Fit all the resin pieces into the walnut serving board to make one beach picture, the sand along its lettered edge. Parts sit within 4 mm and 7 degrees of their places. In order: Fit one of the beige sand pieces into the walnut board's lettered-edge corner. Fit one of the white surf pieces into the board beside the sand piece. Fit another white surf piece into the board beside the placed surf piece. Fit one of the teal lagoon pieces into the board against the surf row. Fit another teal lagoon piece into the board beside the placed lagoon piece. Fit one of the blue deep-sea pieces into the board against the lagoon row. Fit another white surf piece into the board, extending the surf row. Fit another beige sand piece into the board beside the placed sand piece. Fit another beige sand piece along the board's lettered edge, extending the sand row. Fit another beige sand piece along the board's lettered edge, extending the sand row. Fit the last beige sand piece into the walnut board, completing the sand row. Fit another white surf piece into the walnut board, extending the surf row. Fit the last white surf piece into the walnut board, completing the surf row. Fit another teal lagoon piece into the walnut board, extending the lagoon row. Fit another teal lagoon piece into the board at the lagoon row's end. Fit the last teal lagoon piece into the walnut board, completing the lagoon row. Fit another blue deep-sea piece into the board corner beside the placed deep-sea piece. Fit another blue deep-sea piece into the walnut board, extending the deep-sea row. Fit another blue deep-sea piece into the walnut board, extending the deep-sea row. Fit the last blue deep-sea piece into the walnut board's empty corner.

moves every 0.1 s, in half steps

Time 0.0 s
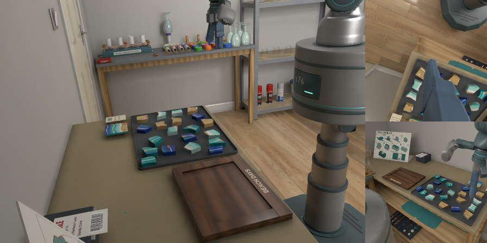C524 R530568581500600499531499405090e588431556

R502498500
B504504500
B513512500
B524521500
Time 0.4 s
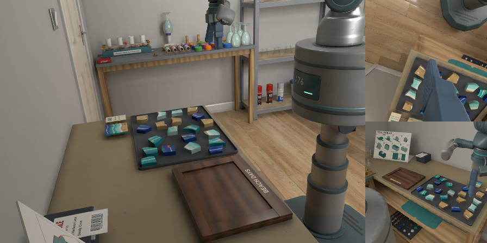C524 R528568578500600499531499405090e586431553

B528525500
B524522499
B513512499
hold
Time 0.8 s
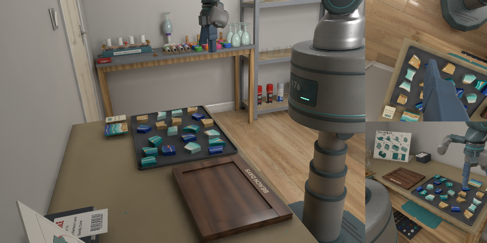C524 R522568567500600500531500405090e580431542

R508496507
hold
R499498494
hold
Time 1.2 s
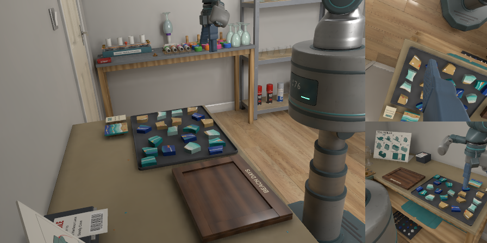C524 R523568568500600499531499405090e580431543

hold
hold
hold
hold
R499498494500512500460
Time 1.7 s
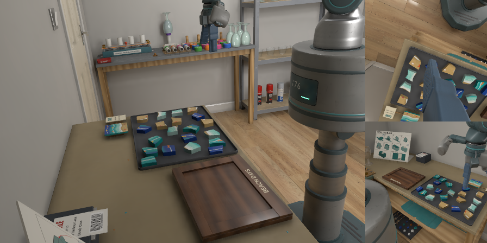C524 R523568568500600499531499405090e580431543

R494498489498528500460
R484500483494552499460
R475502477492574500500
R462502475492588502474
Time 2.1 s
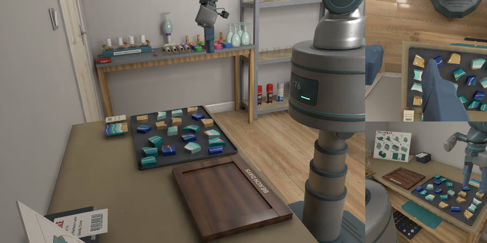C524 R519568565500600495495495400050e578432543

R454500475491594504500
R446498479491596506500
R444498486491596508500
R440496495494594510500
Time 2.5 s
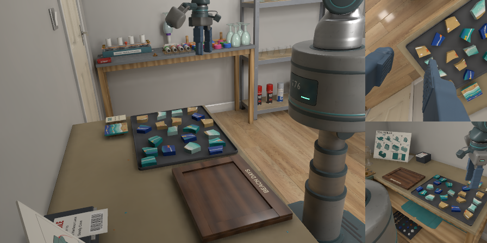C524 R508569561493599492432489427048e574434542

R439496503496594511500
R439496511498592511500
R448496517498584511500
R463496516500562510500
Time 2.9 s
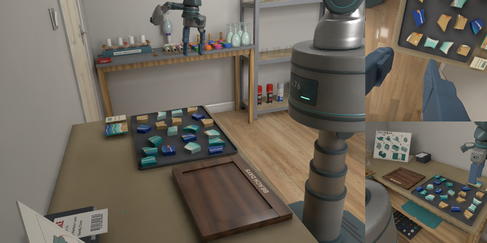C524 R495569563483598497403483484048e570437542

R480498511499540506500
R493496506501520504500
R500496502
hold
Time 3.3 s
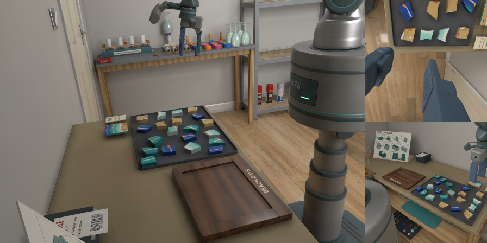C524 R492568565480598501402480503048e569437542

hold
hold
hold
R503496497
R505494497
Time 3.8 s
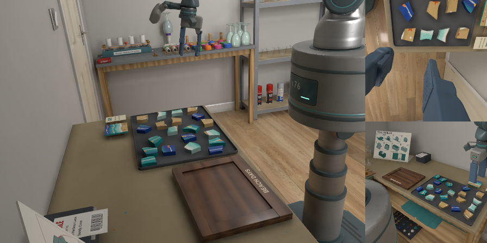C524 R492568565480598501402480503048e570437541

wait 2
R502498500
hold
R502500500
R504508499e496512501
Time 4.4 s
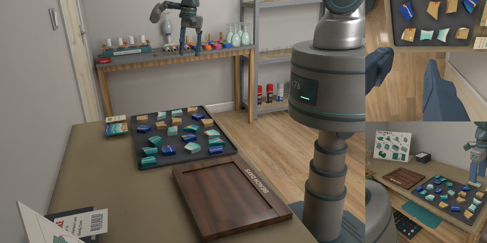C524 R492568565480598501402480503048e570437541

R504518499e498524500
R503530497e498536500
R502538498e496544501
R502548500e492550502
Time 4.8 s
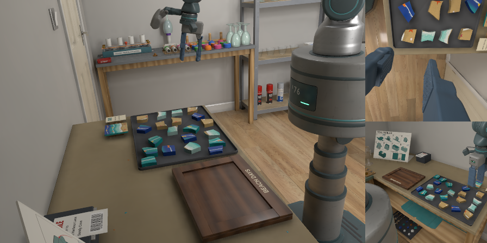C524 R492575565480598501402480503048e570444541

R502550500e493550504
R502542500e494546501
R503538497e496544501
R503538497e496544501
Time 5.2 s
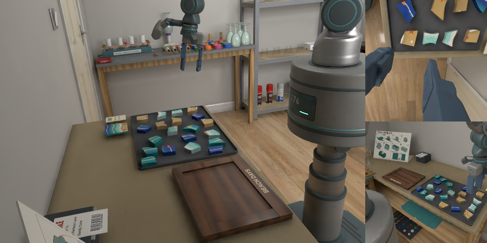C524 R492585565480598501402480503048e569453542

R502538500e498544500
R502538500e498544500
R502540500e496546501
R503538497e498544500
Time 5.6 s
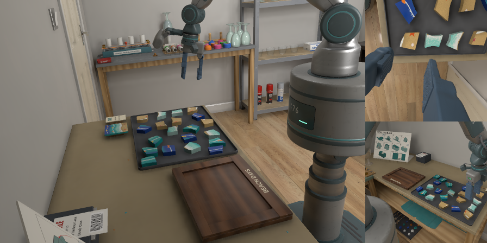C524 R492594565480598501402480503048e569462542

R502538498e498544500
R502538500e498544500
R502540500e496546501
R504538499e498544500
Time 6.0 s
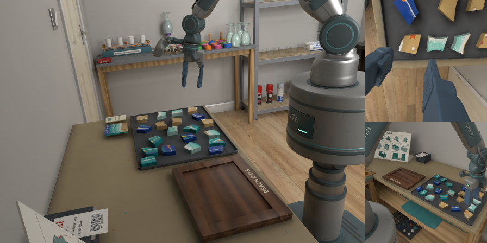C524 R492603565480598501402480503048e569471542

R504538499e498544500
R502538500e498544500
R502538500e496546501
R502540498e496544501
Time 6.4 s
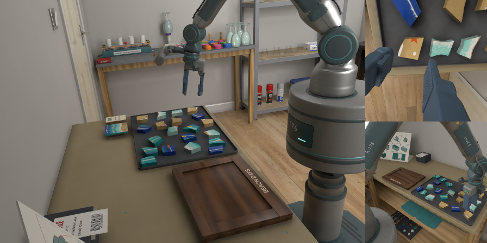C524 R492612565480598501402480503048e569480542

R502536498e498542500
R502528500e504538499
R502514500e504528499
hold
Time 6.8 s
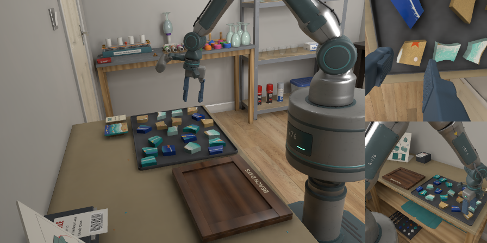C524 R492619565480598501402480503048e570487541

hold
hold
hold
hold
